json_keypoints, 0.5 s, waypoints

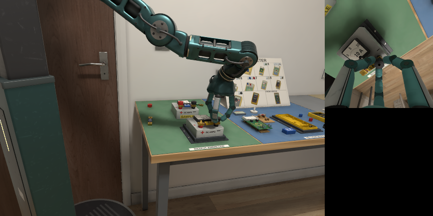R 367 -399 84, 0 0 -100, -34 -94 0, 22, tips 0 -18 153, 18 10 152, -17 10 152. Base. Camera -276 -637 352, 74 58 -34, 62 -78 3
{"arm": {"points": [366.8, -399.0, 204.4, 374.1, -378.8, 84.4, 359.9, -418.5, 84.3], "thumb": [0.0, -18.4, 152.8], "index": [17.5, 10.1, 152.3], "middle": [-16.8, 9.7, 152.4]}, "base": [0.0, 0.0, 0.000]}

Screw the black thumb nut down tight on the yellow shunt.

{"arm": {"points": [367.3, -398.6, 203.7, 377.5, -394.9, 83.7, 355.8, -402.4, 83.8], "thumb": [0.0, 4.3, 140.4], "index": [-8.1, -4.8, 135.4], "middle": [9.2, -5.9, 134.8]}}
